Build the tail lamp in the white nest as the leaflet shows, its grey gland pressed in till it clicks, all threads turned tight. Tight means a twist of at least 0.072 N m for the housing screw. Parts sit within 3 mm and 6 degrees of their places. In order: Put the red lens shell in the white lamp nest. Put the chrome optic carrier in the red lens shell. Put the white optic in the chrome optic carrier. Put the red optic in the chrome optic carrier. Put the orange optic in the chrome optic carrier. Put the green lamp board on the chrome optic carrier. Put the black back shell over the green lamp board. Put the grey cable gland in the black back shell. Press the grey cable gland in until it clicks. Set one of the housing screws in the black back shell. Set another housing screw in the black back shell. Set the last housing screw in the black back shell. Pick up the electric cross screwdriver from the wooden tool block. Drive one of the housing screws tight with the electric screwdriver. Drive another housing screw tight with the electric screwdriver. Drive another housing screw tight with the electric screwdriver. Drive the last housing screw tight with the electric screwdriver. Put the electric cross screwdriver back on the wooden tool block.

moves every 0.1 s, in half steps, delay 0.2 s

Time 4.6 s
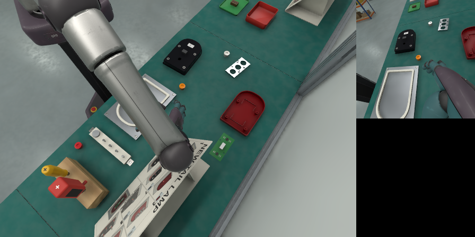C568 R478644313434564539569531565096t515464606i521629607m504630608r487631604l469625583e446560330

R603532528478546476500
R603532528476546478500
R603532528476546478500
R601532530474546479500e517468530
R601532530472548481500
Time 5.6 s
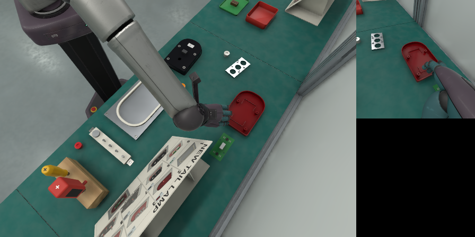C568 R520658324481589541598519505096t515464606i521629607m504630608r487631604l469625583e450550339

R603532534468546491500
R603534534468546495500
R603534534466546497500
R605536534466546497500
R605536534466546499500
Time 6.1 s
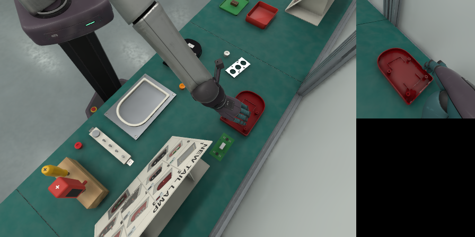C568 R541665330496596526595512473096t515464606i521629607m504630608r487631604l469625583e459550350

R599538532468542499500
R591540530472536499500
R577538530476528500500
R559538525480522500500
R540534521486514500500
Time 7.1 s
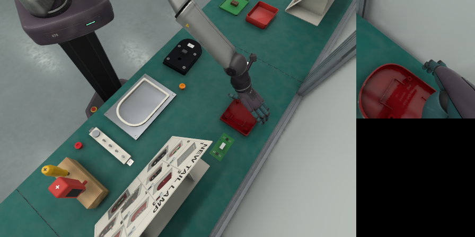C568 R567680337500600501579501439096t515464606i521629607m504630608r487631604l469625583e478583391

hold
hold
hold
R496496500
R494494500
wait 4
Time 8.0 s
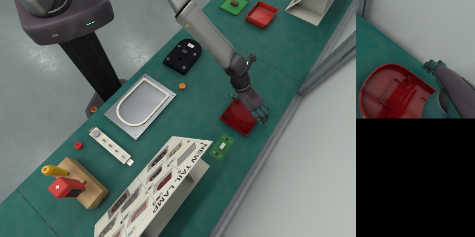C568 R567680337500600500579500439096t515464606i521629607m504630608r487631604l469625583e478583391

R498504500
R498512500498502500500
R498522498
R498528498
R498528500
R496524500
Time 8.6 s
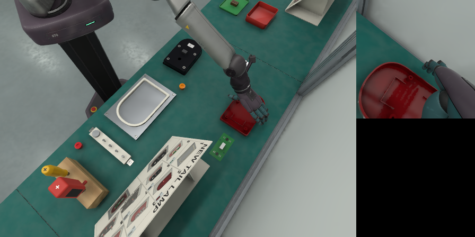C568 R567682336500600500579500438096t515464606i521629607m504630608r487631604l469625583e477586391

R498514502
R496508500
hold
hold
hold
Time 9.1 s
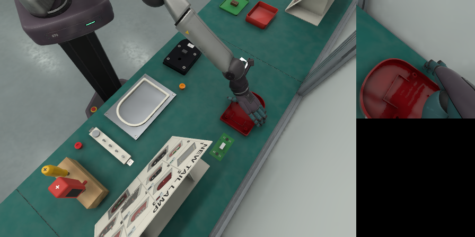C568 R567686336500600500579500438096t515464606i521629607m504630608r487631604l469625583e477590390

hold
Rt500508508i500489510m500488510r500488510l503491510
R498496500t500512510i500488510
Ri500488510m500488510r500488510l502491510
Rt500508506m500495504
Rt500499501i500498501m500499500r500494504l500495505
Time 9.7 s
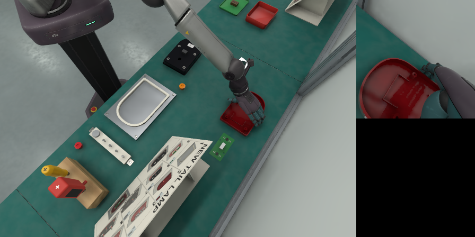C568 R567686336500600500579500438096t515471613i521620615m504620617r487621613l472617592e477590390

Rt500503501i500494502m500498500r500497501
Rt500512504i500489503m500495500r500496502
Rt500520508i500487505m500493502r500496502
Rr500496501
Rt500522508i499483507m500489504r500494502l500496503
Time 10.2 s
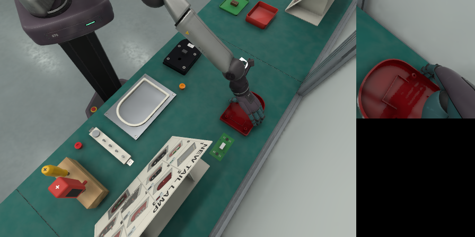C568 R567686336500600499579500438096t516474615i521618616m504618618r487618616l472611598e477590390

Ri500482507m500488504
Rt499522507r500496501
R496496502500502498500t499521507
R498494502500506498500t498519506i500483506
R498490502500512498500t498517506i500484506m500489503r501497501
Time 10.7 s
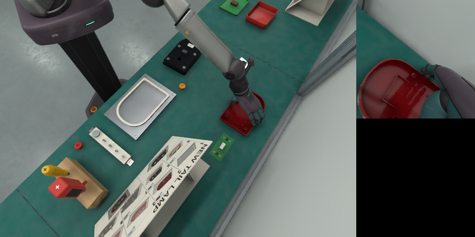C568 R567685336500600500579500438096t516475616i521618617m504617619r487617615l472607600e477590390

R498482502500520500500t498516505
R498474502500528500500t497514505i500485506
R498466502500538500500t497512504i500486506m501490503r500497501
R494462500498546500500t496511504
R490460500498550500500t496510503e497524530
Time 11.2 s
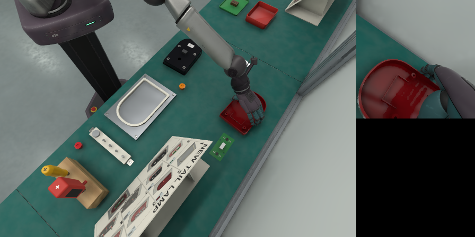C568 R567683336500600500570500428096t516476617i521618617m504618619r488618615l472607600e477590394

R482462502498554500500t496509503i499487505
R472468503500554500500t497507502i499488505m500491503r500497501
R458474505500556500500t497506502i499489505
R442482505500554500500t497505501
R430488507500554500500t497504501
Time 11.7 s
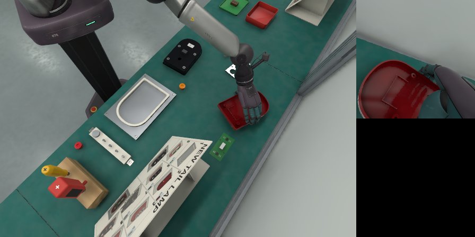C568 R565677336500600500544500410096t516476617i521618617m504618619r488618615l472607601e477593399

R422492508500554500500t496503500i500490504
R418494508500556500500t496502500m501492502r501497501
R416496508500556502500t496501500
R414496508500556502500m501491502
R412498506500554502500t497504501i500489504
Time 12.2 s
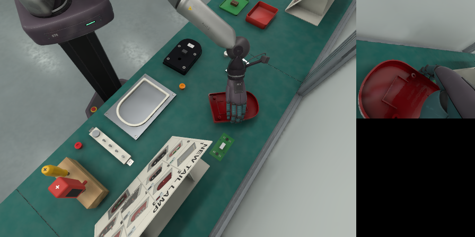C568 R551676338501600500509500400096t515476616i521618617m504618620r488618615l472607601e476591409

R412498506500554502500t498505502
R414498508500554502500t498506502i499489505e493502526
R414498508500554502500t497506502i499488505m500490503r500497502e494506524
R414498508500554500500
R414498506500554500500t497505501r500496502
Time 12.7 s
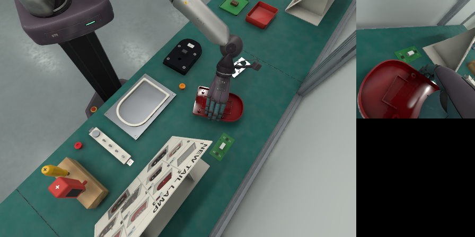C568 R534675339500600500469500405096t515476617i522618618m504618619r488618615l472607601e474591417

R414496506500556500500t497504501i499489505r500495502
R414496508500556502500t497503500i500490504m500491502
R414496508500556502500
R414498508500554502500
R416498508500554500500i500489505
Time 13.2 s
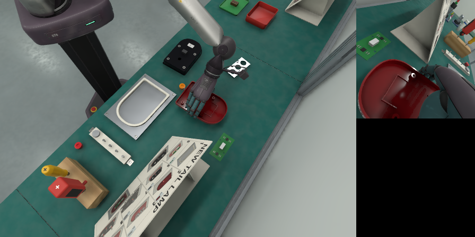C568 R518675340500600500437500422096t516476616i521618617m504618620r488618615l472607601e474589420

R416498508500554500500t496505502i500487505m501490503r500495502e502496500
R414496508500554500500t496506502r500494502e502496500
R414498508502554500500e500496500
R414496508500554500500t496505502e504492494
R414498508502556500500t496504501i500488505r500495502e502490494
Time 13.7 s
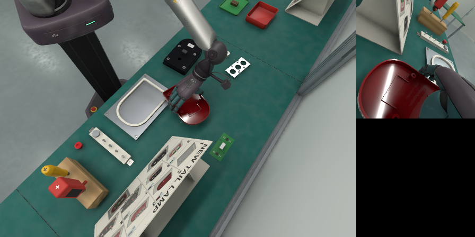C568 R502675341500600500414500450096t516476617i521618617m504618620r488618615l472607601e473588421

R414498506500556502500e504488488
R414498506500556502500t496504501i500489505e504488488
R414498508500554500500t497503500i499490504e506486484
R414496508500554500500m500491502r501495502e506488482
R414496508502554500500e506488480
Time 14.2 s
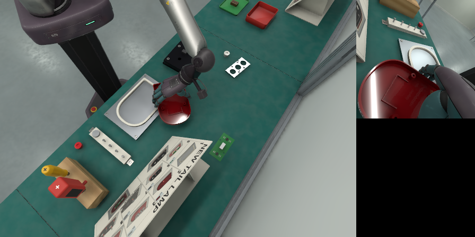C568 R486675342500600500401500484096t516475617i521618618m504618620r488618615l472607601e474586420

R414498508502556500500
R414498508500556500500t495505502i500488505m501490503
R414496508500556500500t495506502i500487505r501494502
R414496506500554500500
R418500506500554500500e507496468
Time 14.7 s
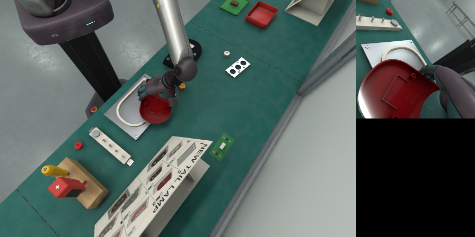C568 R471675344501600500401501517096t516475616i521618617m504618620r488618615l472607601e475583417

R426504506500552500500t496504501i500488505
R438506507500548500500i500489505
R450508505502542500500t496503500r500494502
R464508503502534500500
R478508502502524500500t496502500i499490504m500491502
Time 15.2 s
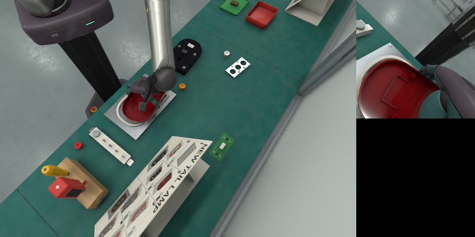C568 R457676345501600500413501550096t516476617i522618617m504618620r488618615l472607600e476582411

R488506502500516500500r500495502
R494504502i500489504
Rt496504501
Rt496505502m501491503
Rt497506502i500488505m501490503r500495502
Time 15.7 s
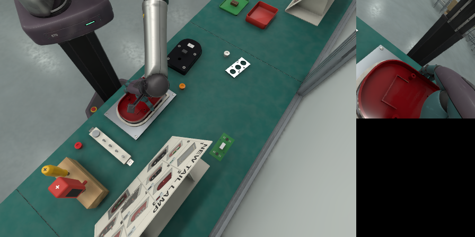C568 R454678345501600500421500562096t515475616i521618618m504617620r488617615l472607601e477582406

Rt497507502r500494503
Rt496506501
Rt496504501i500489505
Rt496503500m501491502r501492503
R498500502t496502500i500489504
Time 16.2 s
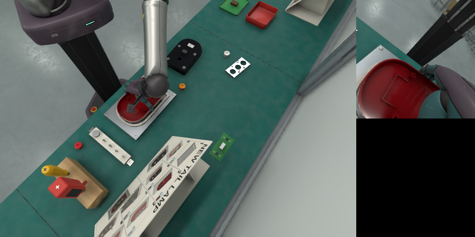C568 R454678345501600500421500562096t516476617i522619617m504618620r488618616l472607601e477582406

Rt496502500i500490504r500493503
Rt496502500
Rt495504501i500489505m500491502
R498498500t495506502i500488505m500490502
Rt495507503i500487505r501493503
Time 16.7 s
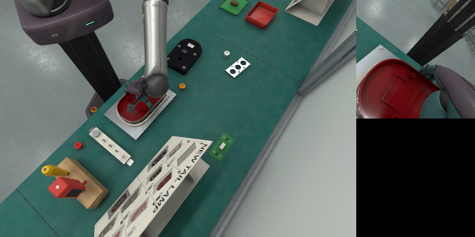C568 R454678345501600500421500562096t517475616i522618618m505617620r488617616l472607600e477582406

Rt496506502
Rt496504501i500489505
Ri500490504m501491502
R498498500500500502500t496503500
R498500500
R500504500t496502500i499491504r500493503
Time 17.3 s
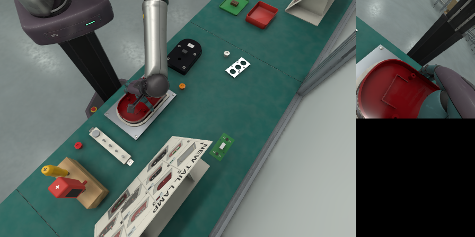C568 R454678345501600500421500562096t516475617i522618618m505617620r488617616l472607600e477582406

R498512500500500502500t495503500i499489504m500491502
R498518502t495505502i499488505r500492503
R498518502t496506502
R498514502t496508503i500487505m500490503
Ri500488505
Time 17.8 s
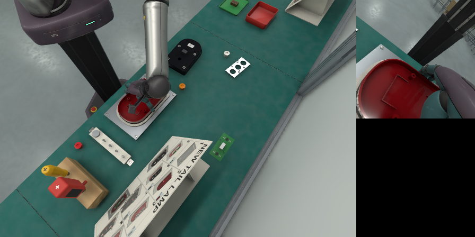C568 R454679345499600500421499562096t516475616i521617618m505617620r488617617l472607601e477583405

Rt495505502
Rt495504500i500489504m501491502
Rt496503500i500490504r501493503
Rt496503500m501492502
Ri500490504
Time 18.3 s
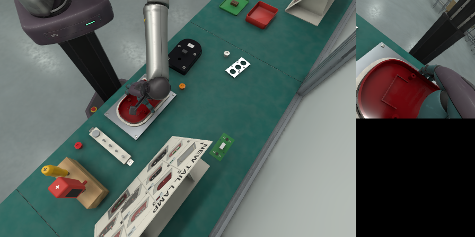C568 R454681345499600500421499562096t516475616i521617618m504617620r488617617l472607601e477584405

Rt497503502i500492504m500493502r500494502
Rt499501500i500497501m500498500r500498501
Rt499499499i500501499m500501499r500501499l500501499
Rt500497497i500503497m500503497r500504498l500503498
Rt498496497i500505496m500505496r500503497l500505496
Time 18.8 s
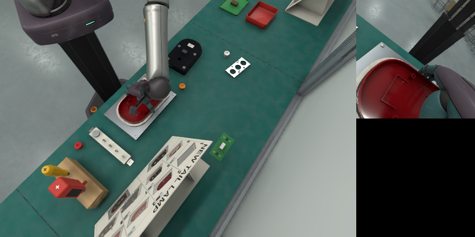C568 R454681345499600500421499562096t516474616i522618618m505618620r488617617l472607600e477584405

Rt500490491i500511491m500510491r500512490l498515486
Rt500494494i500508493m500509492r500509491
R498500500r500506494
Ri499501499r500502498e500506502
Ri499500500l499504496
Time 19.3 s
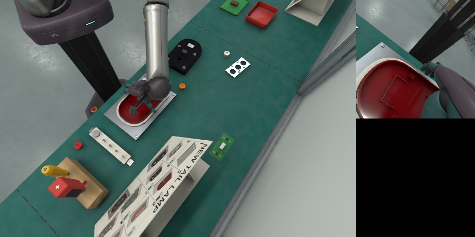C568 R454681345499600500421499562096t515465607i522628609m505628611r488628607l471619590e477584405

R498496500
R498486502
R498474502
R498466500
R498462500
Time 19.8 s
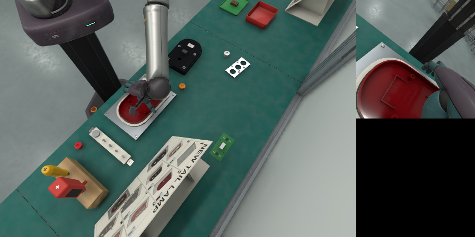C568 R454681345499600500421499562096t516465607i521628608m505629610r488629606l470624585e477584405

R498472500
hold
hold
hold
hold
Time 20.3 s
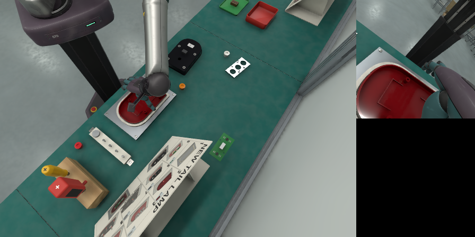C568 R454675345499600500421499562096t516465607i521628608m505629610r488629606l470624585e477580406

R496498500
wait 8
Re492362402
Re464286309
R502496500500498498500e431260251
hold
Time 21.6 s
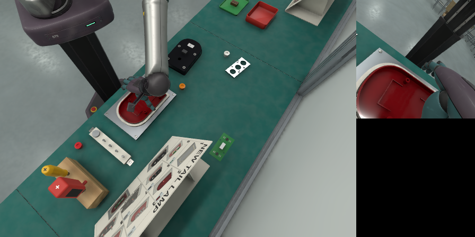C568 R453676345498600501422498562096t516465607i521628608m505629610r488629606l470624585e477569397

hold
hold
hold
hold
Rt500501501i500499501m499498501
